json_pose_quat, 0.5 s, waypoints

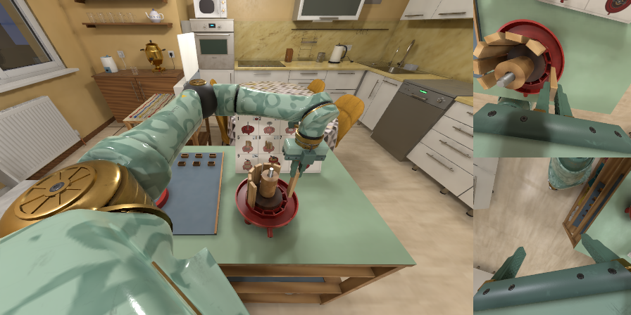R 390 -271 378, 0 0 -100, 0 100 0, 110. L 514 216 194, 0 0 -100, 74 -67 0, 11. Base. Head 50 40. Camera 133 65 563, 49 59 -64, 76 -64 0
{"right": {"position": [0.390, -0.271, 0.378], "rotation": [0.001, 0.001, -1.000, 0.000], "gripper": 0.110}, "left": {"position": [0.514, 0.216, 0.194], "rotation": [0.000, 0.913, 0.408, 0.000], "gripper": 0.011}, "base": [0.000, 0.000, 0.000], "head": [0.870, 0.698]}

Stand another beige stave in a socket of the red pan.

{"right": {"position": [0.390, -0.271, 0.379], "rotation": [0.002, 0.000, -1.000, 0.000]}, "left": {"position": [0.504, 0.225, 0.169], "rotation": [0.000, 0.912, 0.409, 0.000], "gripper": 0.000}}
